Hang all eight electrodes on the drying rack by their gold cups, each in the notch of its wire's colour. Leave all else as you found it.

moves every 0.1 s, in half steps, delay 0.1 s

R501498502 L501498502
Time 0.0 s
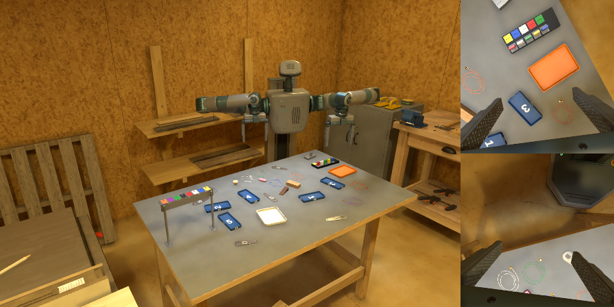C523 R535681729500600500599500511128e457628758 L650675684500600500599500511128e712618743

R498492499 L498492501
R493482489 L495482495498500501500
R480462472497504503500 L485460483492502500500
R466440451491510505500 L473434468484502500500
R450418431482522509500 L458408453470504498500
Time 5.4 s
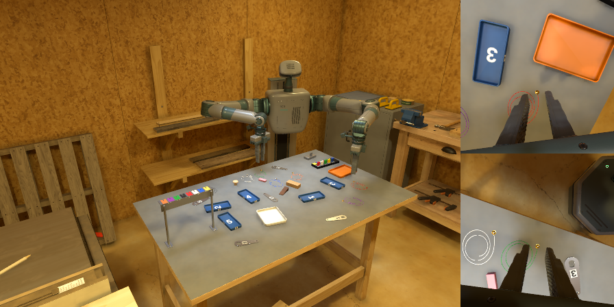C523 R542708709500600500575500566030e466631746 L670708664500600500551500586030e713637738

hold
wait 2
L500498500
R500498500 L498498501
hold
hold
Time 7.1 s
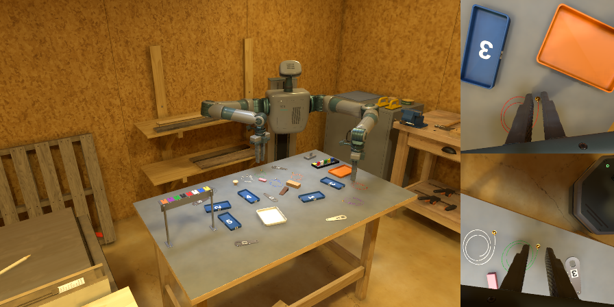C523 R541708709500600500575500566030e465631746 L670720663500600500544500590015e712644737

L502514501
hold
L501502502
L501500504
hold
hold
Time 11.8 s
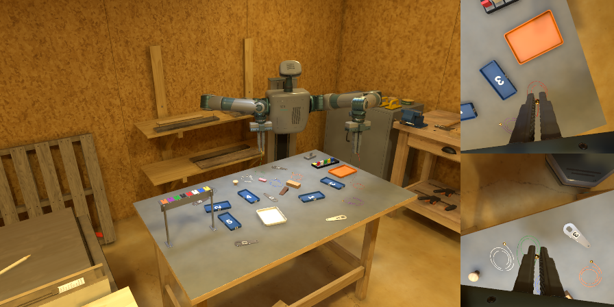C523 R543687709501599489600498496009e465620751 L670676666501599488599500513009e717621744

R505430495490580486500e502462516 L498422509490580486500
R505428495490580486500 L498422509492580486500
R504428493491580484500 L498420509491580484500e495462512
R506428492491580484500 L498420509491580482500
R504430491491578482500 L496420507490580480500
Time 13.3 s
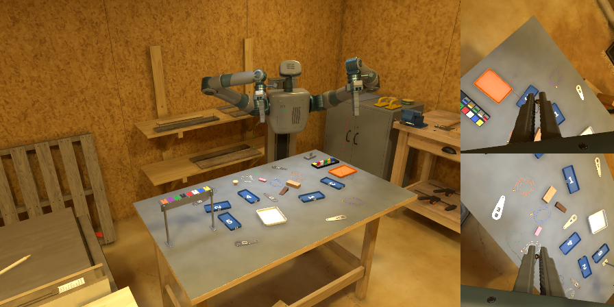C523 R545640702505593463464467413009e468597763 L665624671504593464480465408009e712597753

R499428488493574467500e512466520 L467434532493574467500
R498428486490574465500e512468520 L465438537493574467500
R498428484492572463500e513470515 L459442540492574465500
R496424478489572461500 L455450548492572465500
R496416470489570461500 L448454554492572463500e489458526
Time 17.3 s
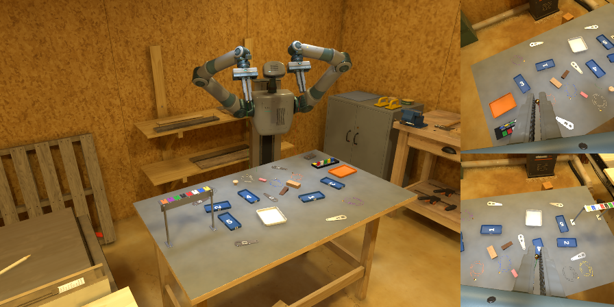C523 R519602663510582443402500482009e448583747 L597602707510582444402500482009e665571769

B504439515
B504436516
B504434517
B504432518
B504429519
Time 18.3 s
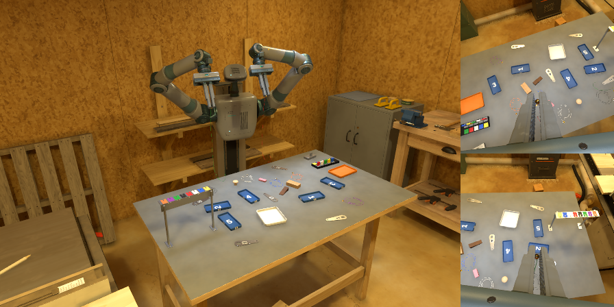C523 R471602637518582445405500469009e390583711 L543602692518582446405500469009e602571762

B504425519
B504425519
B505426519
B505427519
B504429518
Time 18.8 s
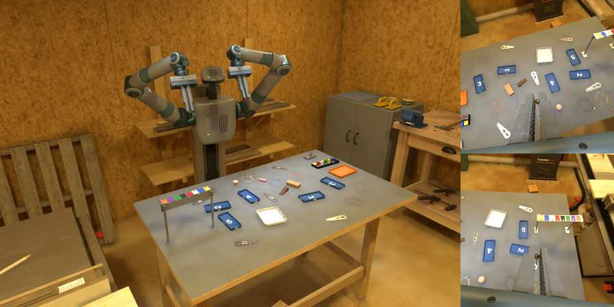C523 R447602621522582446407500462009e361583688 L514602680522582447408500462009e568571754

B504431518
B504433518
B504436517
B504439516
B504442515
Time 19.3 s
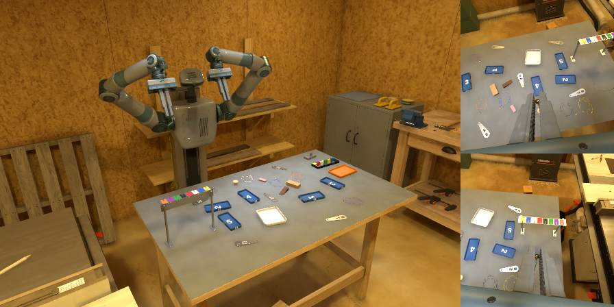C523 R426602605525582448410500456009e336583667 L490602668525582449410500456009e539571746

B503446514
B503450513
B503454512
B502458511
B502462510
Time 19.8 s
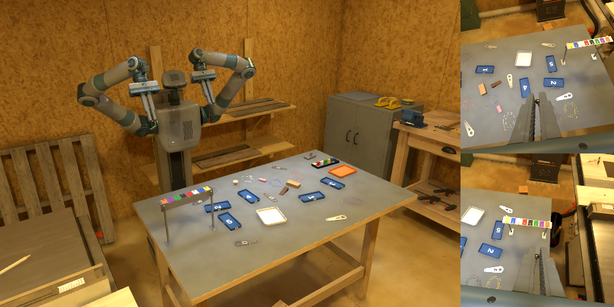C523 R411602591528582449412500452009e319583650 L472602658528582450413500452009e518571739

B502467508
B501472507
B501477506
B501482505
B501487503
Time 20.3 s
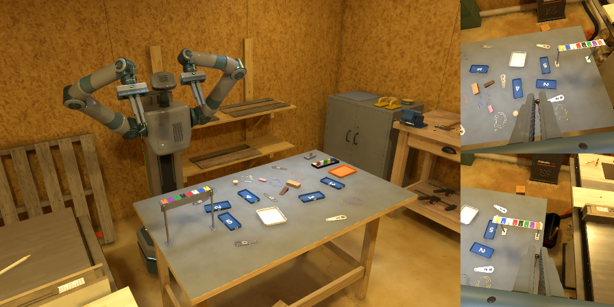C523 R403602584529582450414500449009e310583640 L461602652529582451414500449009e507571734

B500492502
hold
hold
hold
hold
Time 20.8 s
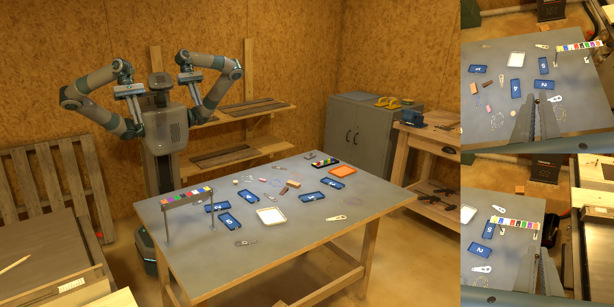C523 R402602582529582450414500449009e309583639 L460602651529582451414500449009e505571734

hold
hold
hold
hold
hold
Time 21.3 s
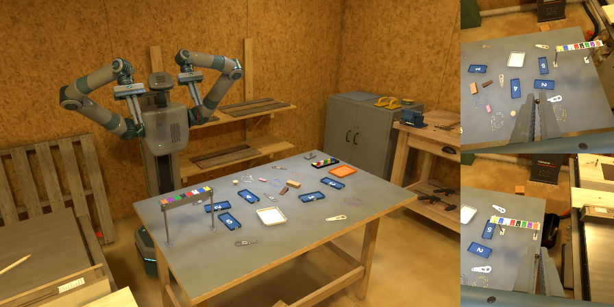C523 R402602582529582450414500449009e309583639 L460602651529582451414500449009e505571733

hold
L501498504
hold
hold
hold
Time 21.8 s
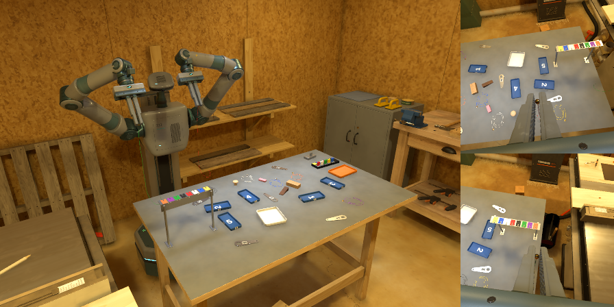C523 R402602582529582450414500449009e309583639 L460602651529582451414500449009e505571733

hold
hold
hold
hold
L491498513
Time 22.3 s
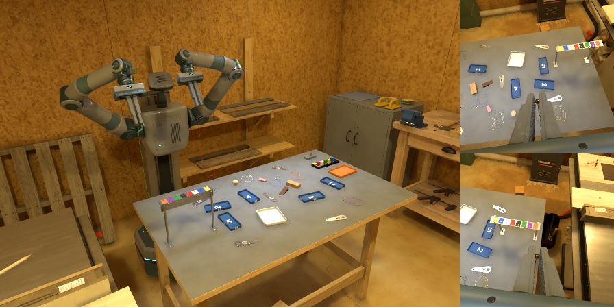C523 R402602582529582450414500449009e309583639 L460602651529582451414500449009e505571733

L475498521
L445498526496504499500
L419498516491506498500
L414498466484512494500e454486469
L426498411477518492500e455500448
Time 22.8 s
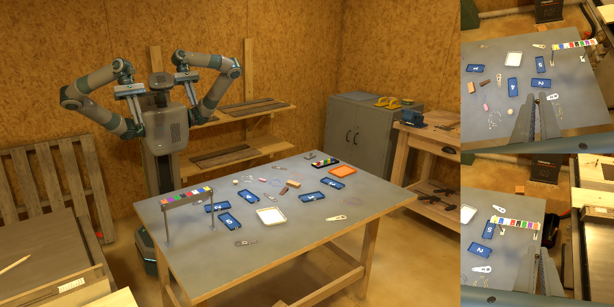C523 R402602582529582450414500449009e309583639 L450602654529580447413499451009e499568732

L451498366473522491500e468518436
L471498348469524492500e481532433
L484498343466522491500e490538432
L488496344466522489500e490542432
L488494345465522487500e490546432
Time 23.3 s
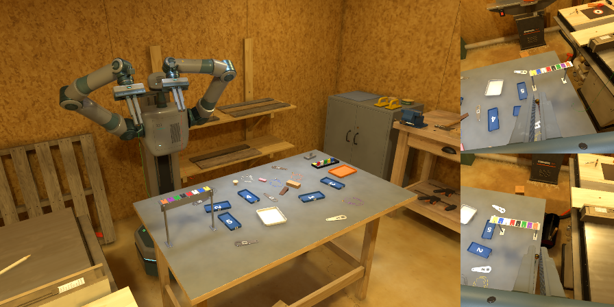C523 R402602582529582450414500449009e309583639 L440602623524565428406497465009e493573717

L488496344465522487500e487552431
L492502343468520488500e487556429
L496512343470516490500
L510534354477512492500
L520562368484508494500
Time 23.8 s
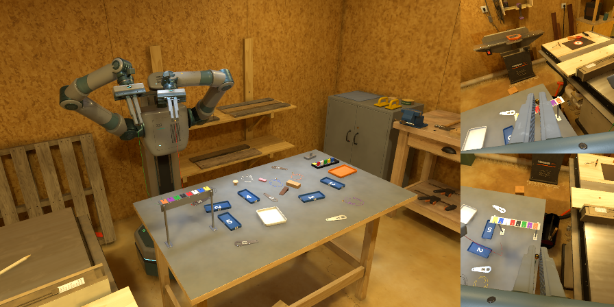C523 R402602582529582450414500449009e309583639 L438603588518546413402499480009e488585702

L531596396
L534624422
L530644450e521584457
L523654469
L514656484
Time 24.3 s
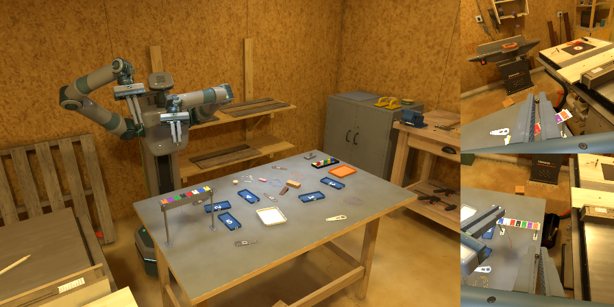C523 R402602582529582450414500449009e309583639 L443628568516541410402500482009e491602691

L508656492
L507644496
L505626496
L504592499
L502560501
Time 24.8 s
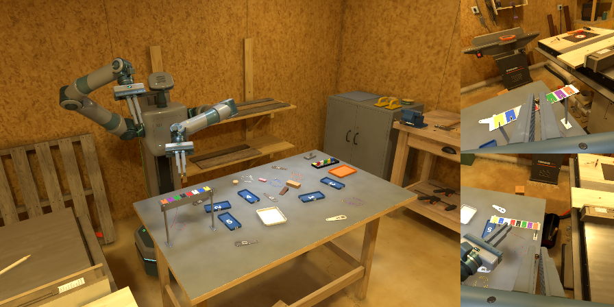C523 R402602582529582450414500449009e309583639 L445660565516541410402500482009e495620685

L501530502
L501512504
hold
hold
hold
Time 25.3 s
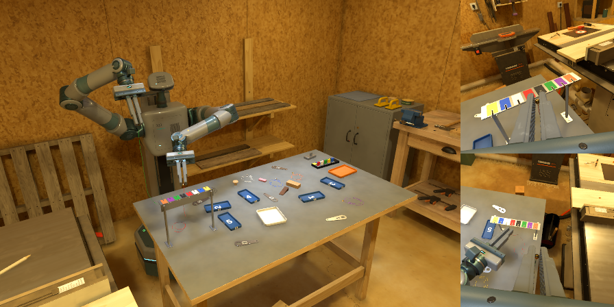C523 R402602582529582450414500449009e309583639 L445666565516541410402500482009e495623684

hold
hold
L502496501
hold
hold
hold
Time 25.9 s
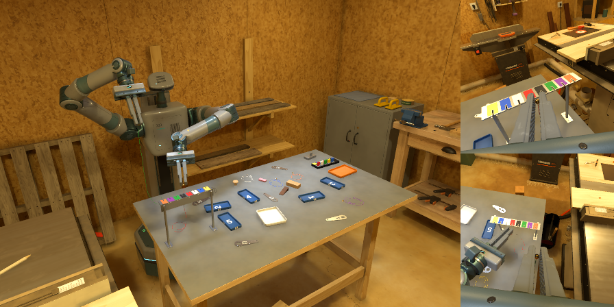C523 R402602582529582450414500449009e309583639 L445666565516541410402500482009e495623684

L505502496
L509508489
L512512482
L513512480
L513512480
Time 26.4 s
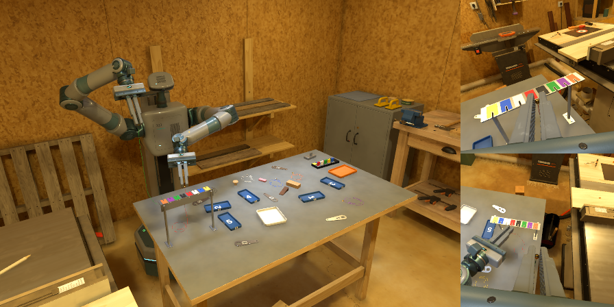C523 R402602582529582450414500449009e309583639 L447668562516541410402500482009e495625683

L514510477
L514506477
L515502479
L514498482
L512498484
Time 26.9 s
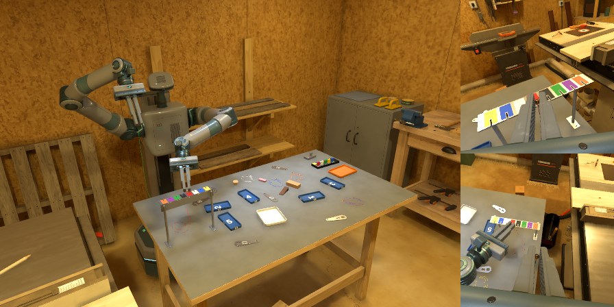C523 R402602582529582450414500449009e309583639 L450669557516541410402500482009e493627682

L511498489
L506502492
L503502497
L502502501
hold
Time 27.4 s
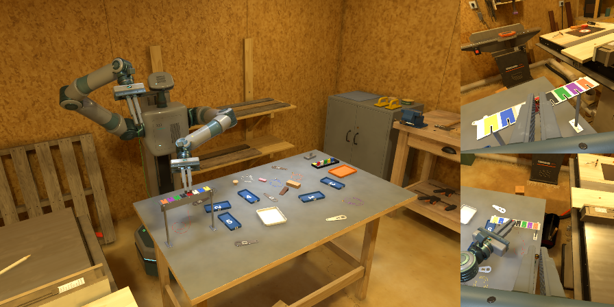C523 R402602582529582450414500449009e309583639 L452670554516540410402500482009e493628681

hold
L501502502500500500506
hold
hold
L501502502
L499500511
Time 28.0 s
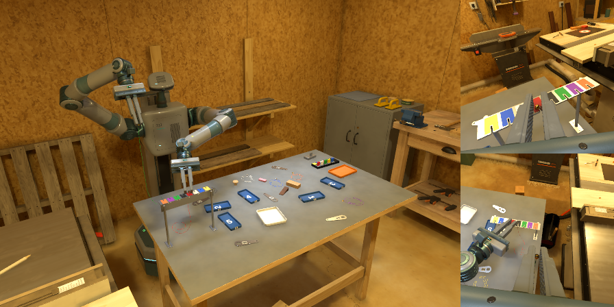C523 R402602582529582450414500449009e309583639 L452670554516540410402500482015e493628681

L498498523
L492486548e519478516
L490466577501498504500
L502450603503494512500
L526450624504488524500
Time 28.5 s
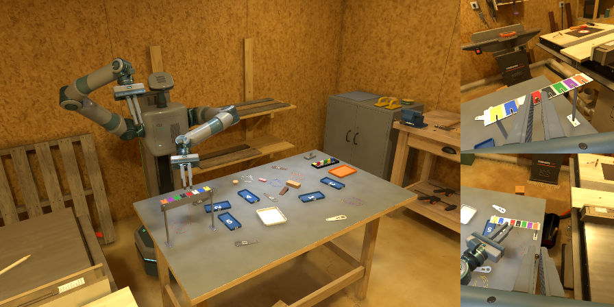C523 R402602582529582450414500449009e309583639 L450666565516541410402498481015e499623686

L558470627507480542515
L586500617510472558500
L599520603511462572500
L600530593513456577500e592542572
L595530588514450579500e582542571
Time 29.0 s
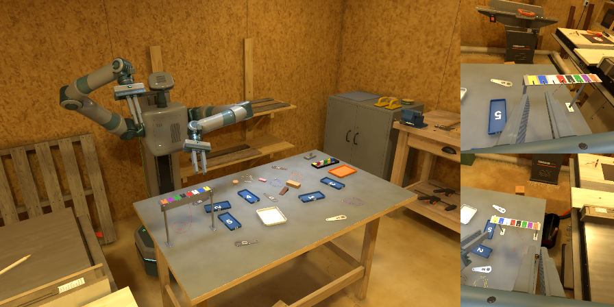C523 R402602582529582450414500449009e309583639 L467665590515554417418460459030e521625702

L592528585514446579500e571540568
L592528585515442577500
L589530583516438574500
L590530585516436572500
L588532586517434568500
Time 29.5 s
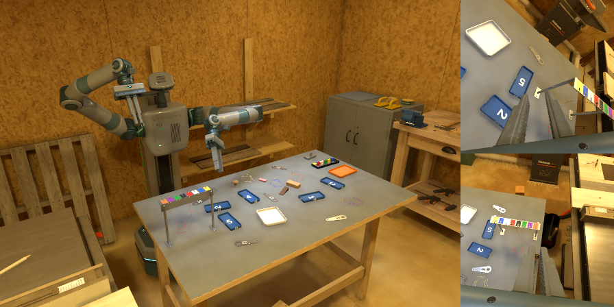C523 R402602582529582450414500449009e308583639 L487672608513570430477433429030e535634718

L588530586516430566500
L586530584517428562500
L586528584518426559500e534518563
L584528585519424555500
L584528585519422553500
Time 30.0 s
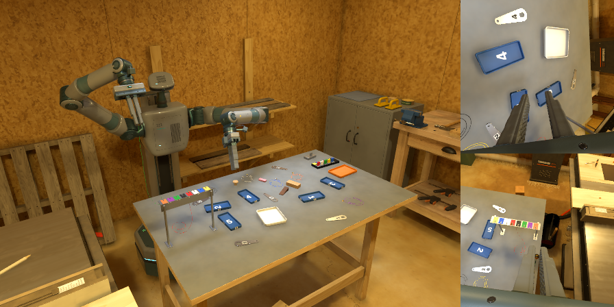C523 R402602582529582450414500449009e308583639 L506679627510584446548449429030e544639733

L582528585520420549500
L581528583521418546500
L581526581522418542500
L581526581521416538500e515508548
L581524581522414535500e512500544
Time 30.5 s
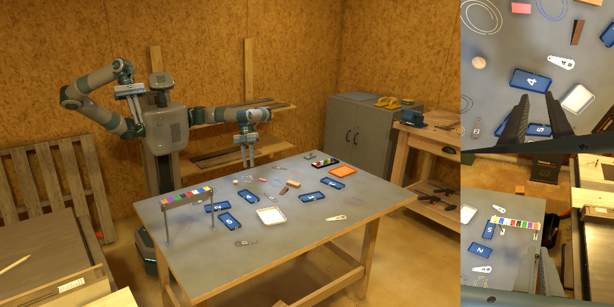C523 R402602582529582450414500449009e308583639 L524686645506593465594483471030e549643746

L579526582523412531500
L578524580524412527500
L581524581523410523500
R499498502 L583524581524410520500
L588532586523414516500
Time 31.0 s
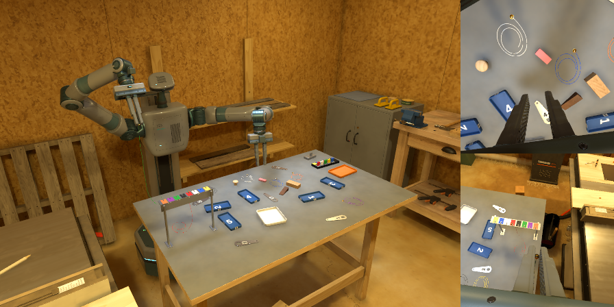C523 R402602582529582450414500449009e309583639 L543692663503599485593503537030e551644755

L591540589524420512500e507510533
L586558584521434507500e507514540
L568578564516454504500
L543582542509472502500
L520566521
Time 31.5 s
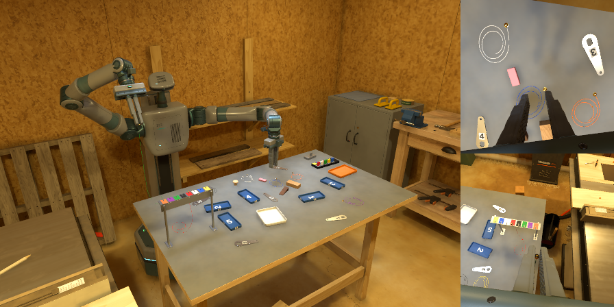C523 R402602583529582450414500449009e309583639 L559705678499600500566501575030e553648763

L507542509
hold
L498504501499500498500
L498498501
hold
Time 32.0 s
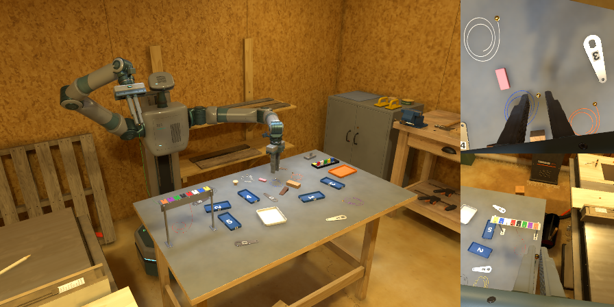C523 R402602583529582450414500449009e309583639 L561711679500600500564500577030e553650764

hold
hold
hold
L496498499
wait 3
L501514502500504500496
L502530501500508500500
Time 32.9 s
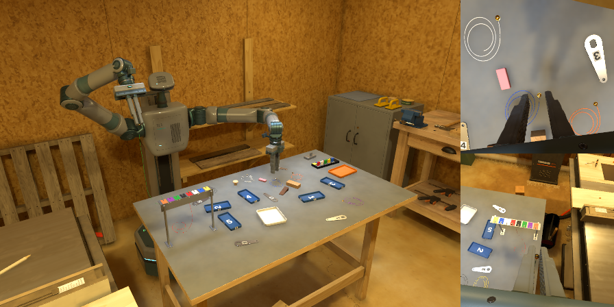C523 R402602582529582450414500449009e309583639 L560711679500600500564500577030e553651764

L506544500500510500496
L506544500500510500496
L504538501500508500496
L501530502500504500496
L498522501500500500496
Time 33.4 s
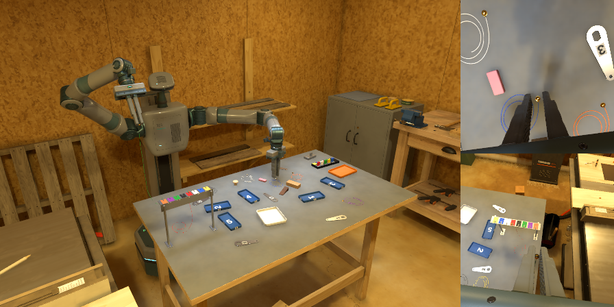C523 R402602582529582450414500449009e309583639 L562720679500600500569500572018e553654764

L498516501499500498497
L498510501
hold
hold
L499508502500500500496
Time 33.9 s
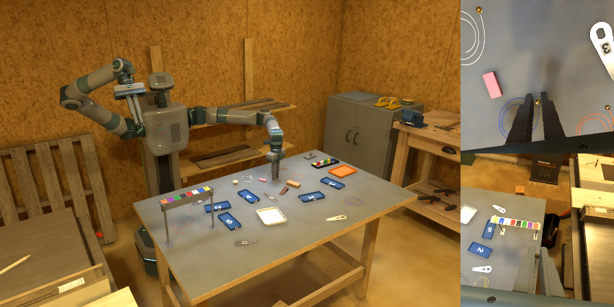C523 R402602583529582450414500449009e309583639 L561722679500600500570500572015e553655764

hold
L501508504500500500497
hold
hold
hold
